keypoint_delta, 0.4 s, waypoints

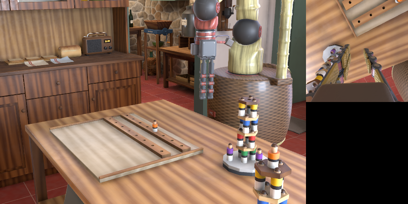R 171 312 1204, 0 100 0, -12 0 99, 34. Base. Camera 537, 0 28 96, 100 2 0

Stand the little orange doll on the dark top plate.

R401565590504499501496499500 B500500500
